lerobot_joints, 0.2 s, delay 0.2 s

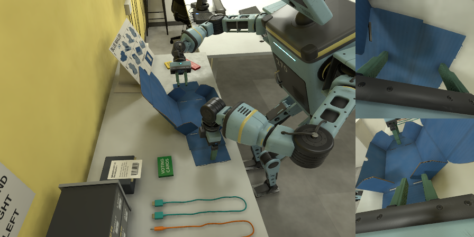R joints 103 50 -87 84 -38 50 -79, 575 -158 883, 8 88 -47, 100 -9 0, 30. L joints 107 40 -87 94 -100 86 -126, 537 213 815, 0 0 -100, 1 100 0, 110. Torso joints 374. Base. Camera 748 733 1527, -11 -70 -70, -98 18 -3
{"right_j1.pos": 103.3, "right_j2.pos": 50.0, "right_j3.pos": -87.1, "right_j4.pos": 84.2, "right_j5.pos": -37.6, "right_j6.pos": 50.2, "right_j7.pos": -79.3, "right_grip.pos": 27, "left_j1.pos": 107.0, "left_j2.pos": 40.3, "left_j3.pos": -86.7, "left_j4.pos": 94.4, "left_j5.pos": -99.5, "left_j6.pos": 86.1, "left_j7.pos": -126.4, "left_grip.pos": 100, "t1.pos": 374.1, "forward.pos": 0.0, "left.pos": 0.0, "turn_left.pos": 0.0}

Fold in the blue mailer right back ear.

{"right_j1.pos": 100.1, "right_j2.pos": 49.7, "right_j3.pos": -81.6, "right_j4.pos": 90.1, "right_j5.pos": -32.5, "right_j6.pos": 49.7, "right_j7.pos": -81.5, "right_grip.pos": 77, "left_j1.pos": 105.2, "left_j2.pos": 39.8, "left_j3.pos": -87.5, "left_j4.pos": 92.6, "left_j5.pos": -100.4, "left_j6.pos": 83.9, "left_j7.pos": -127.7, "left_grip.pos": 100, "t1.pos": 373.2, "forward.pos": -0.1, "left.pos": 0.0, "turn_left.pos": 0.0}
